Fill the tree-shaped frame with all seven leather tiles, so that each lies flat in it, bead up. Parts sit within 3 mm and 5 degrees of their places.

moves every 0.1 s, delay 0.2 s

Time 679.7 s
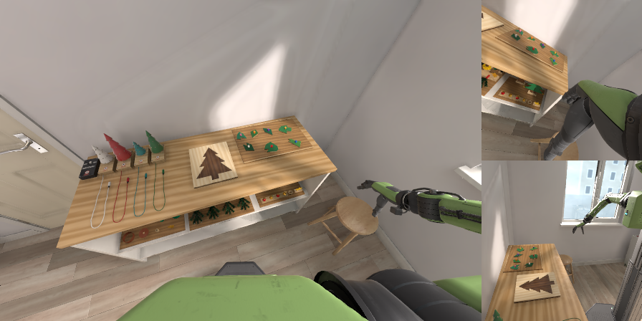C552 R631661319500600500499500600096t515488623i521606624m504606625r487607622e626556250 E499553

hold
Rm500498500
Ri498500500m500481499r500489501
Ri496500500m500456485r500458494
Ri495500500m502444462r502436467
Rm502457456r503447447
Ri498500500m502480467r502475456
Rm501495486r501495477
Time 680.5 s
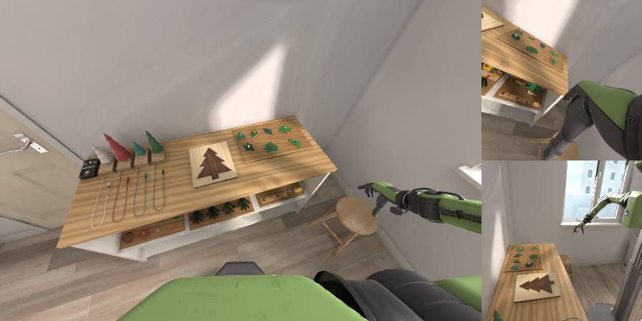C552 R631661319500600500499500600077t515488623i517605624m505554601r488552605e626556250 E499553

Rm500498493r500499493
Rt500501500i499499500m500500495r500501495
R499499502501502501500t500509501i499491501r500501496
R497497504502505503500t500512501i500489501
R494495507504508506500t500515501i500485501
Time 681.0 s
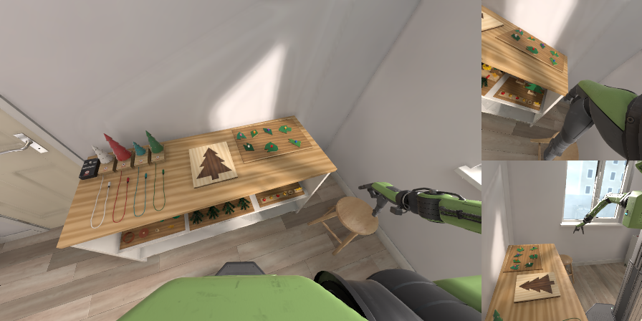C552 R631661319500600500499500600070t515489623i515604624m506543575r490540568e626556250 E499553

R493493510505512508500t500513500i500487500
R492492512506514509500t500513500i500487500
R491491512506514509500t500513500i500488500
R491491512506514509500t500513500i500488500
R492491512507515508500t500511500i500488500
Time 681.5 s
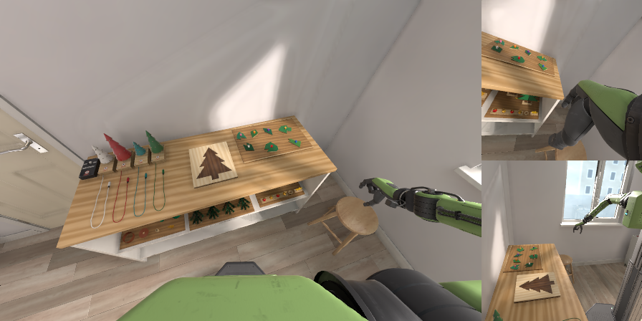C552 R627657325488599510519493598039t515509624i515583625m506543574r490540566e626558247 E499553

R492491512507515508500t500509500i500493500
R491491511507515508500t500507500i500495500
R491492510507515507500t500502500i500497500
R491492509507515506500t500503500i500497500
R492491508507515505500t501508498i501490498m500500499r500500499
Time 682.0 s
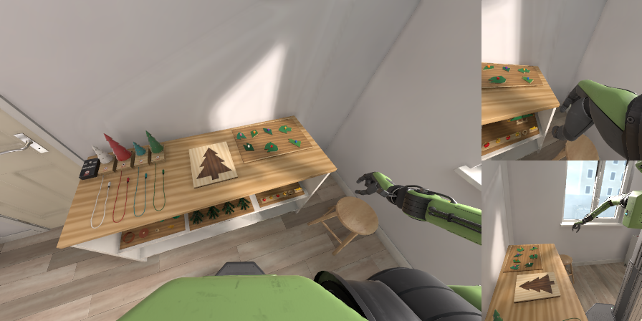C552 R622652332478594527547486587018t515524624i515570625m506543574r490540566e626563242 E499553

R493491507506516504500t500502500i500499500m500500501r500501500
R493491505506517503500t501509498i501491498m500500499r500500499
R493491504506517503500t499497501i499504501m500500501r500500501
R494491503506517503500
R496491503505517502500
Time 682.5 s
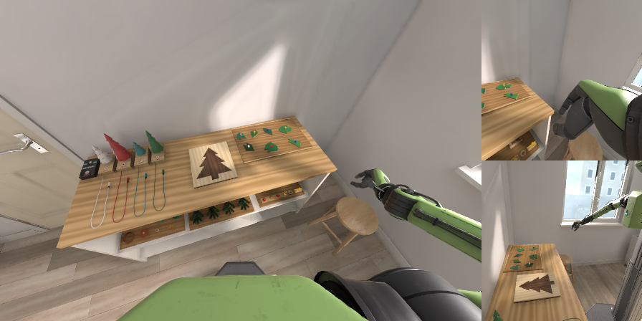C552 R619647336482588544572482567008t516530623i516563624m506543574r490540566e625572236 E499553

R496491503505517502500
R496490503504517502500
R496489504503517502500
R497488505503517503500
R499487506502518503500
